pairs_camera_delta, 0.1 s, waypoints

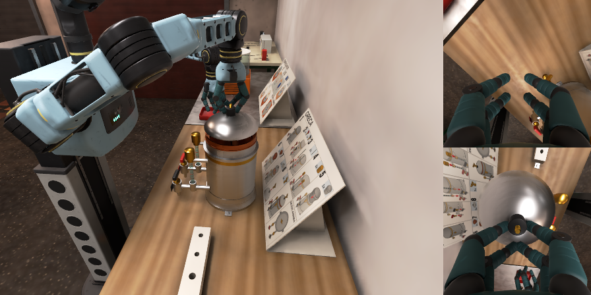R 26 -124 733, 1 84 55, -100 5 -5, 20, tips 19 -18 130, 19 19 131, -19 5 126, -19 -5 126. L -31 -168 1050, 1 84 55, 72 37 -58, 21, tips 19 19 131, 19 -19 131, -19 -19 131, -19 19 131. Base. Camera 634, -2 -84 -55

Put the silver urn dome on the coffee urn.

R: position x=+0 y=+10 z=+8 rotation rx=-0.1 ry=+0.2 rz=-0.4 grip=-14 thumb thumb_x=+0 thumb_y=+29 thumb_z=-15 index index_x=+0 index_y=-45 index_z=-32 middle middle_x=+0 middle_y=-28 middle_z=-22 ring ring_x=+0 ring_y=+27 ring_z=-21 | L: position x=+0 y=+1 z=-1 rotation rx=-0.1 ry=-0.5 rz=-0.2 grip=-1 thumb thumb_x=+0 thumb_y=+0 thumb_z=+0 index index_x=+0 index_y=+0 index_z=+0 middle middle_x=+0 middle_y=+0 middle_z=-1 ring ring_x=+0 ring_y=+0 ring_z=-1 | base forward=+0 left=+0 turn_left=+0.0
